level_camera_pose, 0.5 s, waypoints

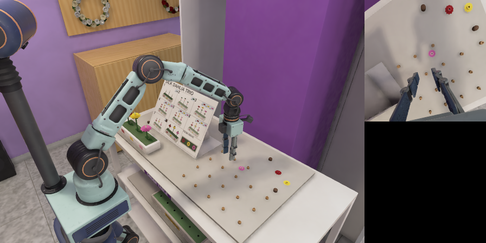R 180 720 871, 0 100 1, 40 1 -92, 41. Base. Camera 819, -2 53 85, 100 4 0
R545680468500600501540501408041 B500500500

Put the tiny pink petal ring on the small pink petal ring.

R560690464500600500538500407041
